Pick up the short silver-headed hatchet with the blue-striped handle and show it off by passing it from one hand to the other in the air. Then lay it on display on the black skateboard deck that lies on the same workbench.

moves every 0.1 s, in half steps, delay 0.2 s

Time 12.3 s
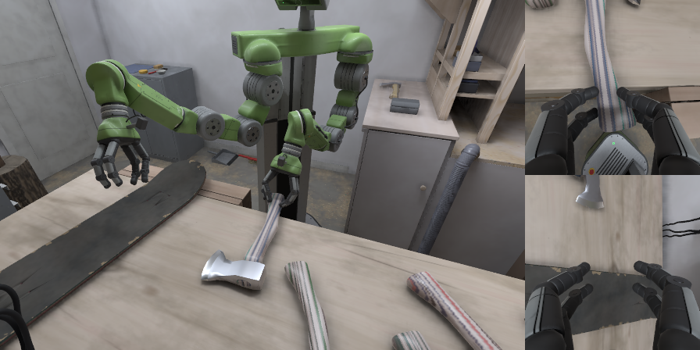C533 R414590387515583447467453418062t518461647i518539647m482539647r482461647e452584461 L509632418468583455412491547024t519513645i518473646m482472647r482540647e565619501

L564498550503516498500
L562498551503516498500
L562500551502514499500
L560500548502512499500
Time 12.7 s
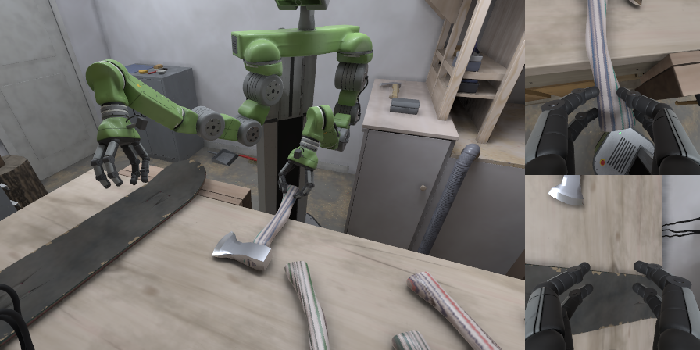C533 R414590387515583447467453418062t518461647i518539647m482539647r482461647e452584461 L522631429462583460418491557023t519513645i518474646m482472647r482539647e574623509

L555498544502512499500t500493497i500510497m500516495r500486497
L543498535502508499500t500498499i500503499m500505499r500495499
L526500524502504499500t500501500i500499500m500499500r500501500
L513500513502502499500t500502500i500498500m500499500r500501500
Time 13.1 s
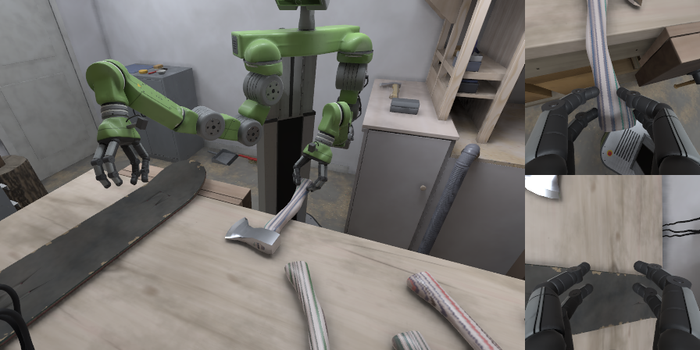C533 R414590387515583447467453418062t518461647i518539647m482539647r482461647e452584461 L534631438459583463424491564023t519513645i518474646m482472647r482539647e582626518

Lt500503500i500497500m500499500r500502500
Lt500503500i500497500m500498500r500502500e500488500
Lt500515501i500492501m500493500r500507500
Lt500522502i500487501m500488500r500512500
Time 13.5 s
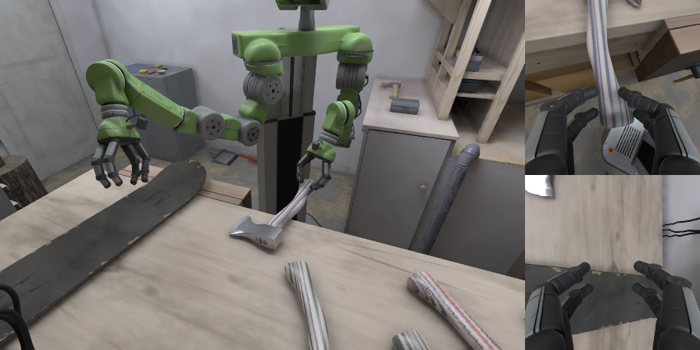C533 R414590387515583446467453418062t518461647i518539647m482539647r482461647e452584461 L536631441458583464425491565026t519515645i518472645m482471647r482541647e584626521

L501498502t500521502i500487501m500489500r500511500
Lt500512500i500493500m500494499r500506499
L500498500i500498500m500498500r500501500
L496494490501498497500i500501500r500498500
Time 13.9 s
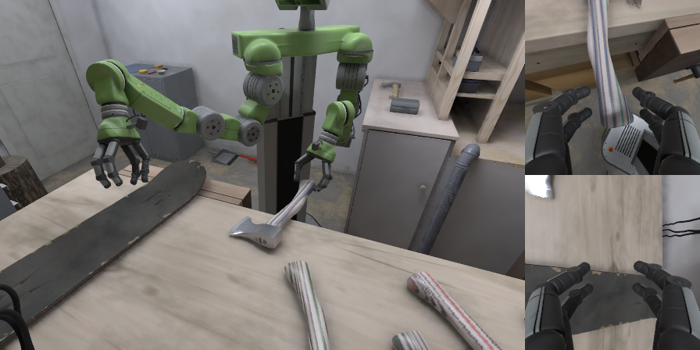C533 R414590387515583446467453418062t518461647i518539647m482539647r482461647e452584461 L536631440459584464425491565063t519538647i518459647m482459647r482553647e584625521

L489488479504498495500t500501500r500496500
L479480459508496490500r500495500
L470472441510492486500t500498501i500503500m500503500r500499500
L462470427511490484500t500497500i500503500m500504500r500495500
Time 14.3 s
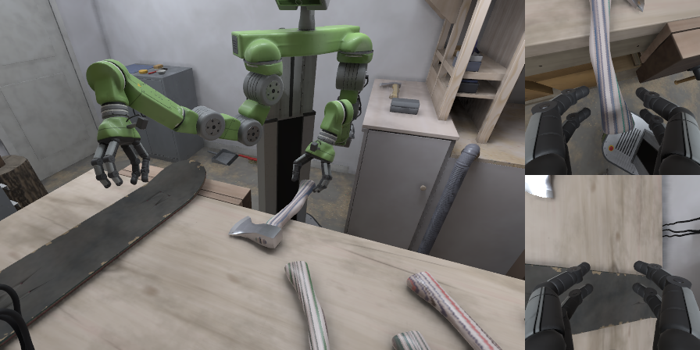C533 R414590387515583446467453418062t518461647i518539647m482539647r482461647e452584461 L534630437461586466424491564066t519541646i518459647m482458647r482551647e582623517

L458474420510490482500r500490500
L456480417512488481500t500497500i500504500m500504500r500496500
L455486415512488481500t500492499i500512498m500511498r500491499
L456490417510488482500t500501500i500500499m500500499r500497500
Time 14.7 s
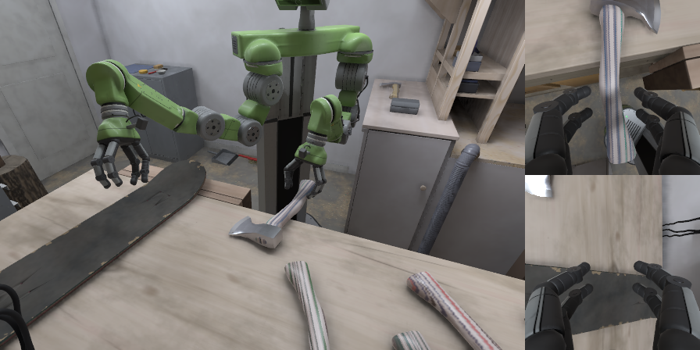C533 R414590387515583446467453418062t518461647i518539647m482539647r482461647e452584461 L528626423473592471419495559061t519538647i518461647m482461647r482545647e572610500

L457492419510490482500t500503500i500497500m500497500r500496500
L461492425508490483500i500494501
L466492434506492487500
L474494446505492490500
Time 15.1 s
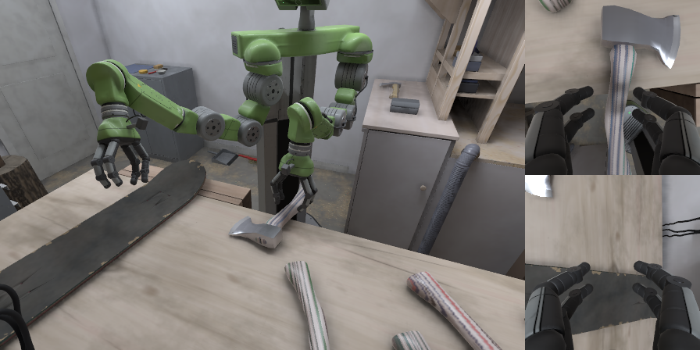C533 R414590387515583446467453418062t518461647i518539647m482539647r482461647e452584461 L517624403490598480414502551057t519537646i518464646m482464646r482539647e560593481

L480494460504494491500m500499500
L488496477
L495498491
L500500500498500501500
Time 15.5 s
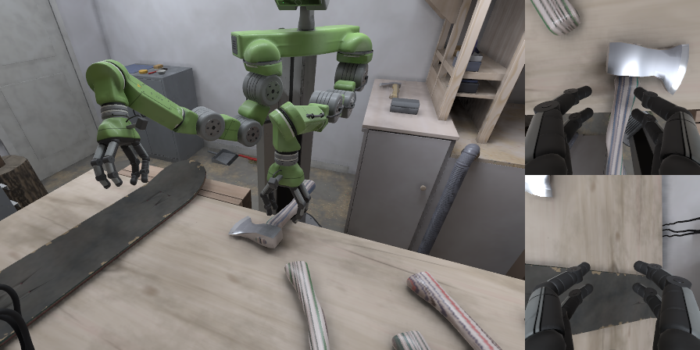C533 R414590387515583446467453418062t518461647i518539647m482539647r482461647e452584461 L512623392500599485412507547059t519538646i518462647m482462646r482538647e551574469

hold
hold
hold
L493500511497504499500t500498500i500503500m500503500r500497500
L485504518496508498500t500494499i500509499m500509499r500491499
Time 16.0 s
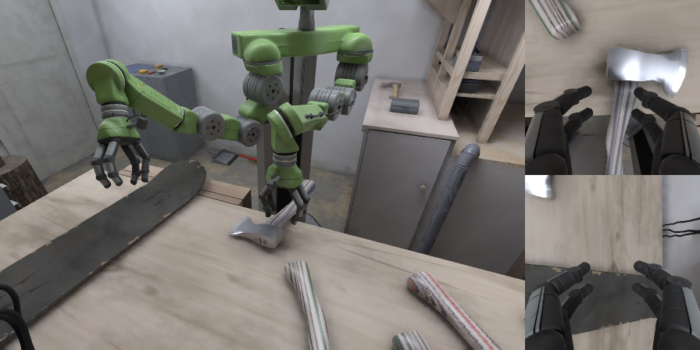C533 R414590387515583446467453418062t518461647i518539647m482539647r482461647e452584461 L512623391500599484412507547059t519538646i518462647m482462646r482538647e550572468

L480514521493510497500t500499500i500501500m500501500r500499500
L481520519494510499500i500498500r500502500
L485528514496508498500
L494532506497506499500m500498500
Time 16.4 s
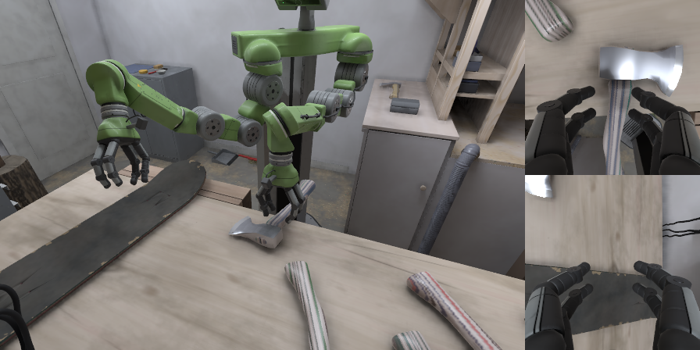C533 R414590387515583447467453418062t518461647i518539647m482539647r482461647e452584461 L510624393500598483414509550051t519534646i518467646m482467646r482533646e549575470

L500532500t500501500
L502524499
L502516499
L501510502
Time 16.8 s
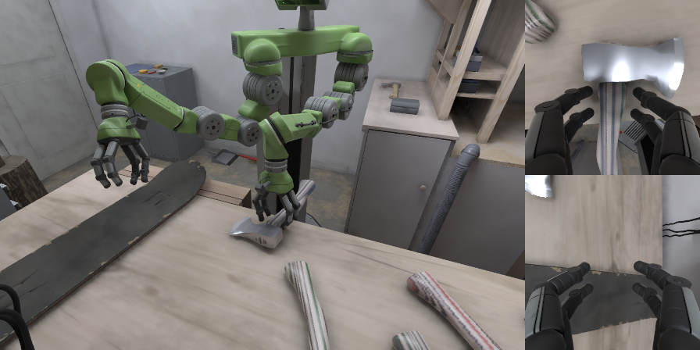C533 R414590387515583446467453418062t518461647i518539647m482539647r482461647e452584461 L507630395500598480417511554056t519536646i518464646m482464646r482537647e548581472

hold
L502498503
Lt500497500i500503500m500503500r500497500
Lt500495500i500505500m500505500r500495500
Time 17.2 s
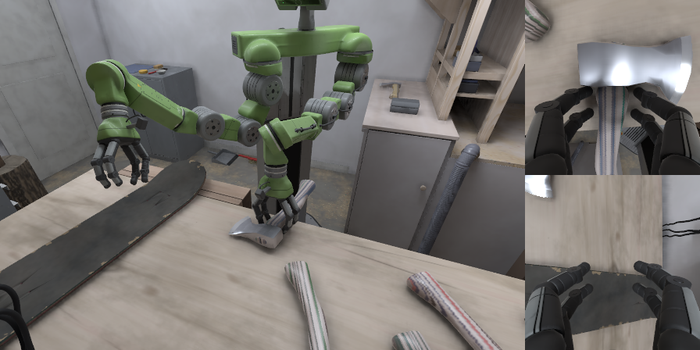C533 R414590387515583446467453418062t518461647i518539647m482539647r482461647e452584461 L506634394500598480417511554057t519537646i518464646m482463646r482537647e548582472

Lr500495500
Lt500495500i500505500m500505500r500495500
Lt500495500i500505500m500505500r500495500
Lt500495500i500501500m500505500r500495500
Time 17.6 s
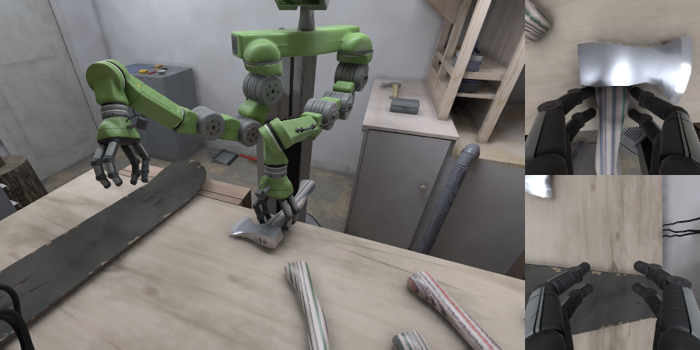C533 R414590387515583447467453418062t518461647i518539647m482539647r482461647e452584461 L506634394500598480417511554048t519532646i518468646m482468646r482532647e548582472

Lt500501500i500499500m500505500r500495500
Lt500501500m500499500r500495500
Lt500499500i500501500m500501500r500499500
Lt500486497i500519496m500518495r500482495
Lt500474491i500535487m500535486r500466485
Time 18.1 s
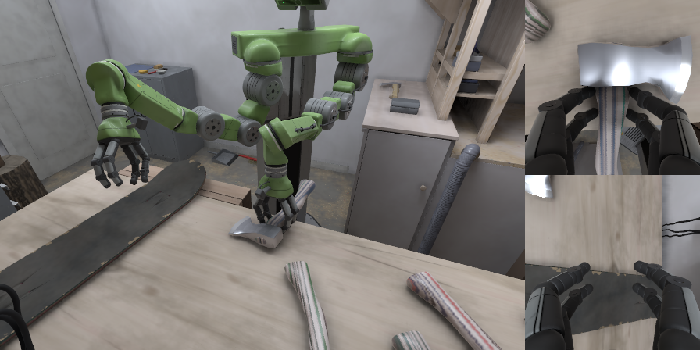C533 R414590387515583446467453418062t518461647i518539647m482539647r482461647e452584461 L506634394500598480417511554047t519531647i518468647m482471647r482527647e548582472

Lt500467486i500545478m500545477r500456476
Lm500543478r500457477
Li500543479
hold
Lt499475491i500536486m500536485r500465484
Lt499479492i500531488m500531487r500469487
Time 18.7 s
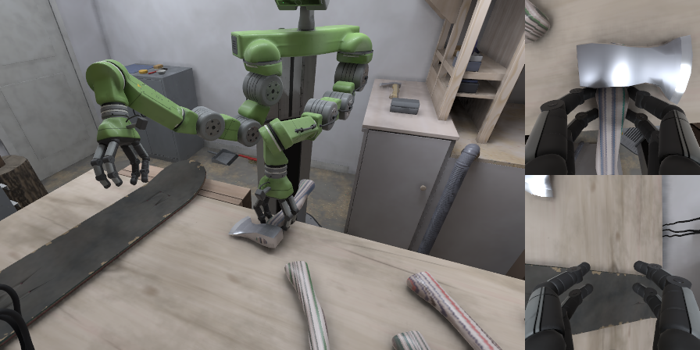C533 R414590387515583447467453418062t518461647i518539647m482539647r482461647e452584461 L507634394500598480417511554040t519527646i518471646m482473646r482525646e548582472

hold
Lt500477492i500534487m500534486r500467486
Lt500474490i500538484m500538483r500463482
L503494505t500471488i500541481m500541480r500459479
Lt499469487i500543479m500543478r500458477
hold
Lt499472488i500540482m500540481r500461480
Lt500471488i500541481m500541480r500460479
L501492506t500470487i500543479m500543478r500458477
L501486506
L501472506
L505452509
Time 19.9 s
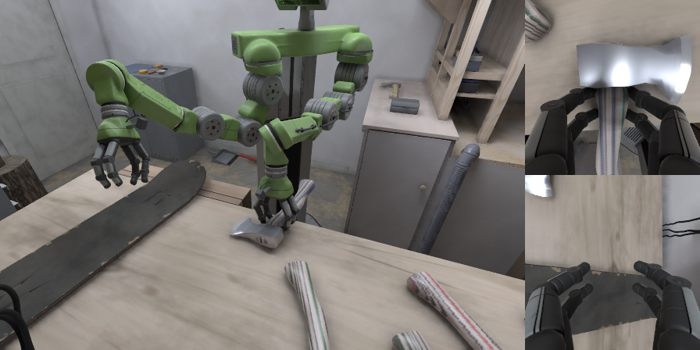C533 R414590387515583447467453418062t518461647i518539647m482539647r482461647e452584461 L507634394500598480417511554040t519527646i518471646m482473646r482525646e548582472

L507436512
L509422515
L508426516
L507444515
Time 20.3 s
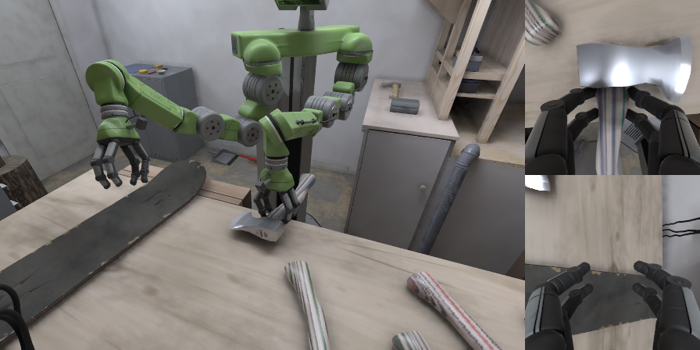C533 R414590386515583447467453418062t518461647i518539647m482539647r482461647e452584461 L507627394500598480417511554040t519527646i518471646m482473646r482525646e548579472

L505468511
L503482505
hold
hold
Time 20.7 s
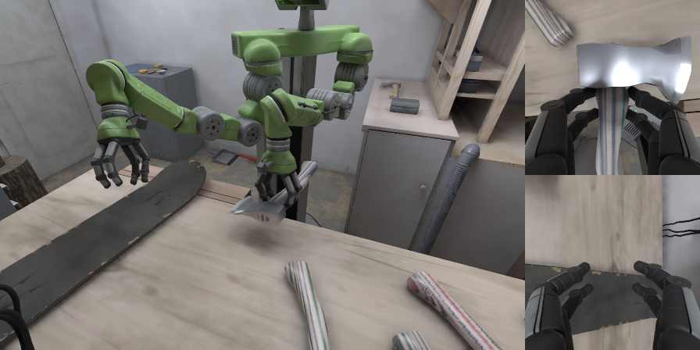C533 R414590387515583447467453418062t518461647i518539647m482539647r482461647e452584461 L508616396500598479417511554040t519527646i518471646m482473646r482525646e549573473

hold
hold
hold
L502494508
hold
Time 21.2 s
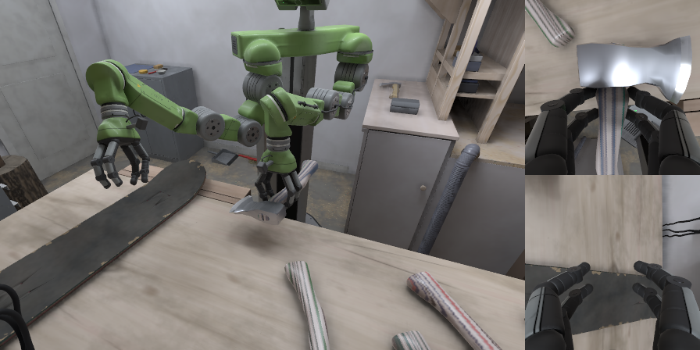C533 R414590387515583447467453418062t518461647i518539647m482539647r482461647e452584461 L508616396500598480417511554040t519527646i518471646m482473646r482525646e549573473

hold
L502492503
hold
hold
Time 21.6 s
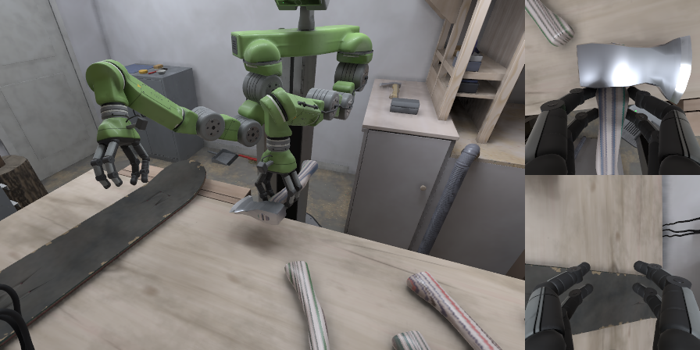C533 R414590387515583447467453418062t518461647i518539647m482539647r482461647e452584461 L508616397500598480417511554040t519527646i518471646m482473646r482525646e549573473

R512498500499496503500 L509492506496500500500
R525498494499492503500 L515488509490500499500
R544500487500484504500 L526484512485500498500
R560500479500476507500 L536480513476500496500
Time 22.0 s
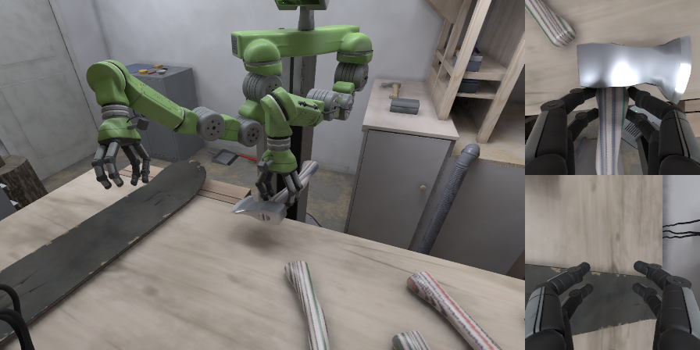C533 R415590386515583447468453418062t518461647i518539647m482539647r482461647e452584461 L509616396500598479417512554040t519527646i518471646m482473646r482525646e549574473

R578502473498470508500 L545478517471500495500
R591504468498466508500 L552474520467502492500
R595504467499464510500 L554474519464502492500
R596504469499464510500 L555476518464500491500
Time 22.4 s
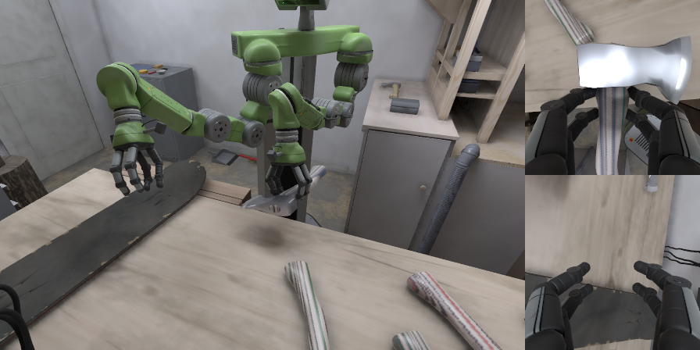C533 R429591380520584450487451414062t518461647i518539647m482539647r482461647e458584458 L517612398504592460418525551040t519527646i518471646m482473646r482525646e553584481

R597504471498464508500e541492482 L555478518464500491500
R598506472500462507500 L557478516463500493500
R600506476498462508500 L556480515461500491500
R601504478498464508500 L556480515463500490500
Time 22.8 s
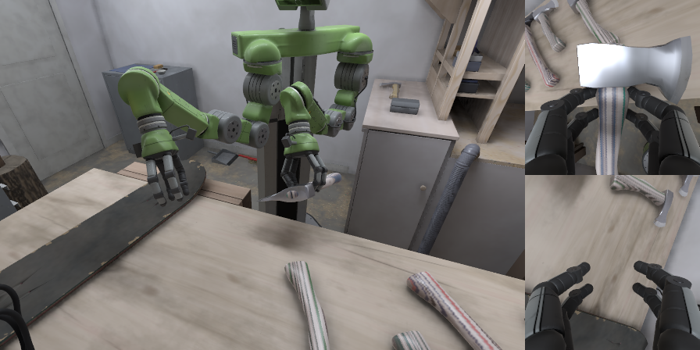C533 R450593373527585456513451414062t518461647i518539647m482539647r482461647e466584454 L528608400508578438420543543039t519527646i518471646m482473646r482525646e559598493

R602506482498464508500 L554484516464500492500t499470487i501542479m501542478r501458477
R603506484498464508500 L554484516463500493500i501542479m501542478r501458477
R605506487496464509500 L555488518463500493500i501542480m501542479r501458478
R606504489495464508500 L557488516463500493500i501542480m501542479r501458478
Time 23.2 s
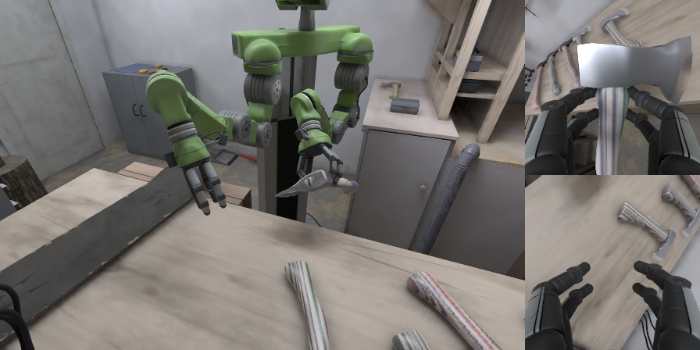C533 R471595368533587463539452421062t518461647i518539647m482539647r482461647e475583450 L540604402512557419424558529039t519527646i518472646m482474646r482525646e567612504

R606504493497462507500 L556490515463500493500i501542480m501542479r501458478
R606506496497462507500 L555492513463500493500i501542480m501542479r501458478
R607506498495464508500 L555494513461500491500i501542480m501542479r501458478
R606506500495464508500e548490494 L556496515461500491500t499469487i501542480m501542479r501458478
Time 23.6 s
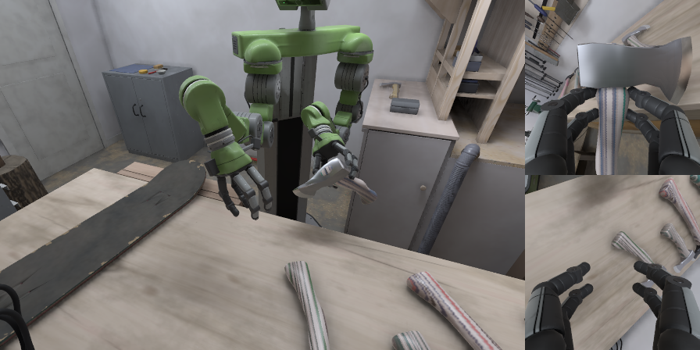C533 R494596365536589471562454436062t518461647i518539647m482539647r482461647e485583447 L552603404514533407427568512039t519527646i518472646m482474646r482525646e576624516

R607504507496462505500e545490493 L556498515463502493500i501542480m501542479r501458478e523526530
R607504509496464505500 L555498513463502493500i501542480m501542479r501458478
R606504512494464506500 L555500513461500491500i501542480m501542479r501458478
R607504514494462506500 L556506515461500491500i501542480m501542479r501458478
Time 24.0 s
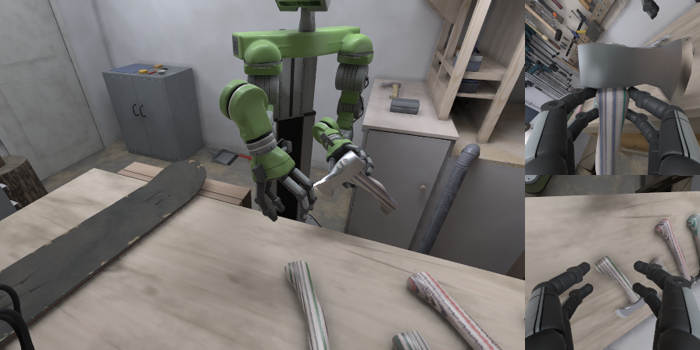C533 R516598365539590479579456457062t518461647i518539647m482539647r482461647e495581446 L564602406515506401432573494039t519527646i518472646m482474646r482525646e585634528

R607504517494462506500 L555506513461500491500i501542480m501542479r501458478
R604506520496464505500 L555508513461500491500i501542480m501542479r501458478
R601506522496466505500 L551508511463502493500i501542480m501542479r501458478
R597506525496466505500 L548512510465502493500i502542480m501542479r501458478
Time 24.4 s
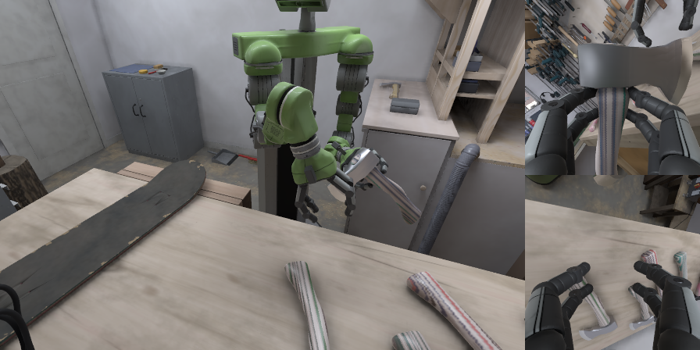C533 R539600368539591486589459481062t518461647i518539647m482539647r482461647e505580444 L575603409514478403437573474039t519527646i518472646m482474646r482525646e590641538

R586502525495468503500 L546512509469500496500i502542480m501542479r501458478
R574502525495472503500 L542510507472500496500i502542480m502542479r501458478
R570502525497476502500 L538508505474500495500i502542480m502542479r502458478
R573504528497474502500 L539510506471500495500i502542480m502542479r502458478
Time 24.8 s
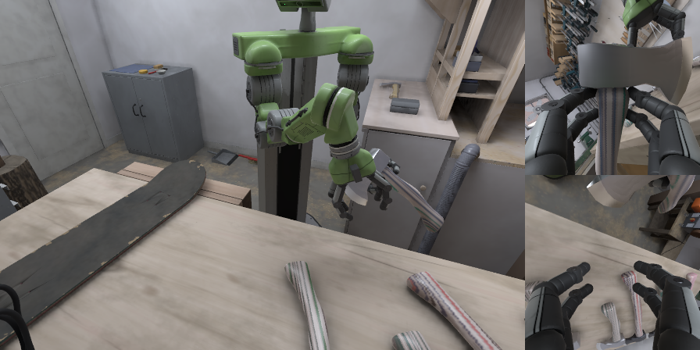C533 R558601373538592493592462504062t518461647i518539647m482539647r482461647e515579443 L586606410511455411440568458039t519527646i518472646m482474646r482525646e591650541

R584504533495468503500 L545514508468502494500i502542480m502542479r502458478
R591504538495466503500 L548516510465502493500i502542480m502542479r502458478
R594504543495464503500 L553516510463502493500i502542480m502542479r502458478
R595504547495464503500e555502501 L552518508463502493500i502542480m502542479r502458478e502496466
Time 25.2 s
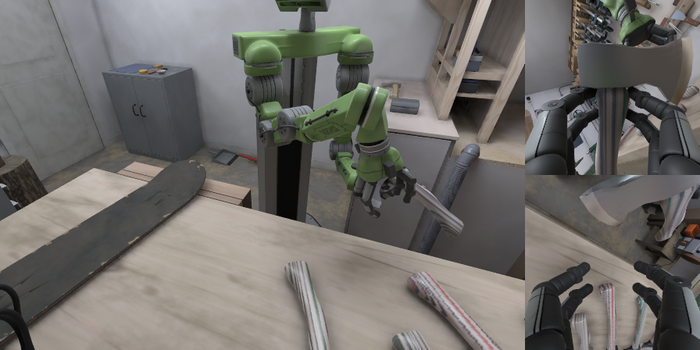C533 R575603378536593498590465525062t518461647i518539647m482539647r482461647e523578443 L595609412508437423443561445039t519527646i518472646m482474646r482525646e591653538

R593506548492464502500e556500503 L552520508463502493500i502542480m502542479r502458478e514486428
R591506549494464501500e554492507 L551520506463500493500i502542480m502542479r502458478e510484452
R589504553494462501500 L548514506465500493500i502542480m502542479r502458478e525478414
R587506557495462503500e555494509 L540512504471500495500i502542480m502542479r502458478e524478422
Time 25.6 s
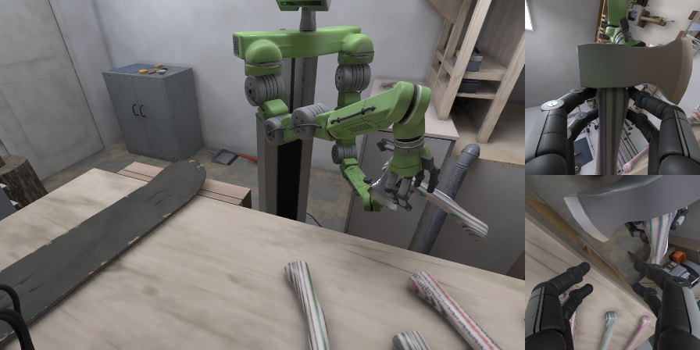C533 R596604388534594504581469549062t518461647i518539647m482539647r482461647e535577445 L606614414503419441445548431039t519527646i518472646m482474646r482525646e592652528

R585502558494464501500e557496509 L531504504476500496500i502542480m502542479r502458478e514482454
R576504554496466500500 L518502506486500499500i502542480m502542479r502458478e514488458
R564500550496470500500 L507494503i502542480m502542479r502458478e508488471
R548500541496478500500 L498490501496500500500i502542480m502542479r502458478e504490483
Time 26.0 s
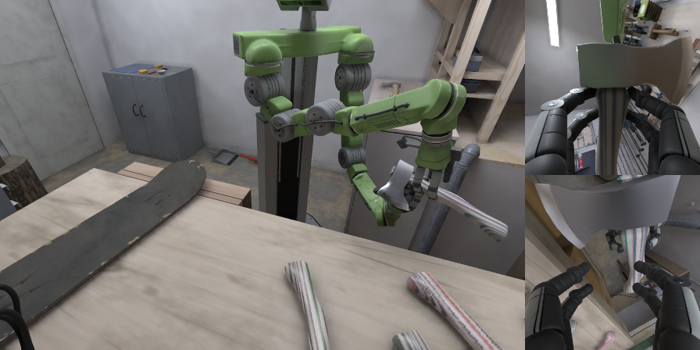C533 R614606399530595509565473571062t518461647i518539647m482539647r482461647e546575447 L614618415499410456447538424039t519527646i518472646m482473646r482525646e597649515

R531502528497486499500 Li502542480m502542479r502458478
R516498514499492498500 L498492501i502542480m502542479r502458478
Li502542480m502542479r502458478
Li502542480m502542479r502458478
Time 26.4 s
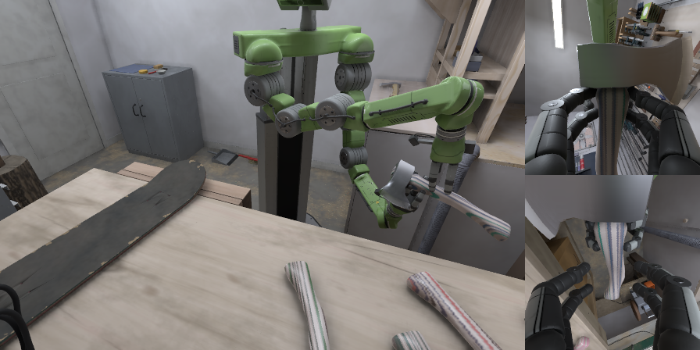C533 R624606406527595511554475580062t518461647i518539647m482539647r482461647e553572450 L614617415499409459447536423039t519527646i518472646m482473646r482525646e597647512

Li502542480m502542479r502458478
Li502542480m502542479r502458478
Li502542480m502542479r502458478
Li502542480m502542479r502458478
R494498501 Li502542479m502542479r502458478
Li502542479m502542479r502458478
Li502542480m502542479r502458478
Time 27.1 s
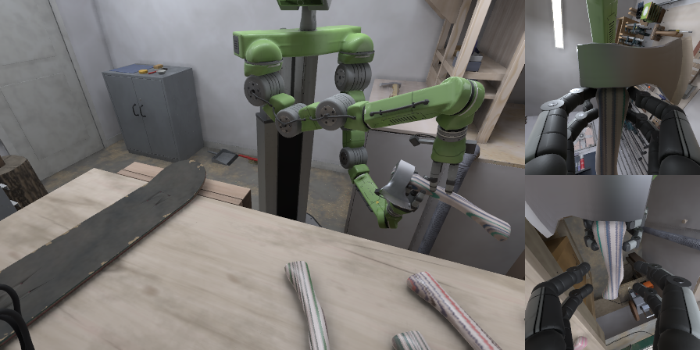C533 R624606406528595512554475580062t518461647i518539647m482539647r482461647e554572450 L614617415499409459447536423039t519527646i518472646m482473646r482525646e597647512

Li502542480m502542479r502458478
Li502542480m502542479r502458478
Rt500502500i500498500m500498500r500502500 Li502542479m502542479r502458478
R499504506500498500500t500503499i500495499m500495499r500505499 Li502542479m502542479r502458478
R504512510t500512498i500483497m500483497r500517497 Li502542480m502542479r502458478
R509526511500498500500t500501500i500499500m500499500r500501500 Li502542480m502542479r502458478
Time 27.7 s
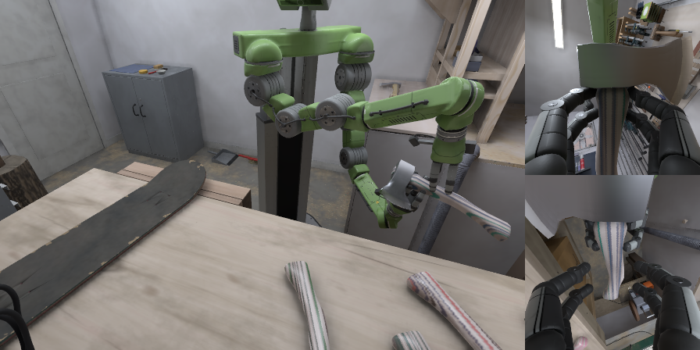C533 R624607406528595512554475580060t518462647i518538647m482538647r482462647e554572450 L614617415499409459447536423039t519527646i518472646m482473646r482525646e597647512

R514536510t500499501i500503501m500503501r500497501 Li502542479m502542479r502458478
R514542510 Li502542479m502542479r502458478
R511540510 Li502542479m502542479r502458478
R507532507 Li502542480m502542479r502458478
